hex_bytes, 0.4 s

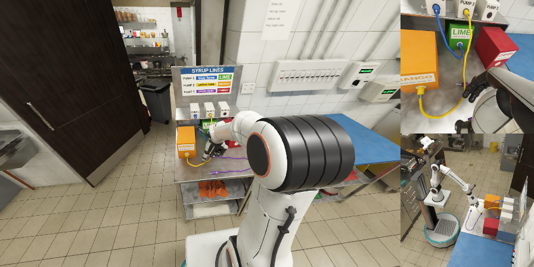R 45 652 558, -36 93 -12, 50 29 82, 56, tips 21 27 176, 33 105 178, 9 105 178, -14 57 94, -30 55 85. Base. Camera 795, 0 64 77, 100 0 0

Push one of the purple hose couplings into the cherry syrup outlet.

6A98487BA780820557952800800800800800800800800800800800800800800800800800800
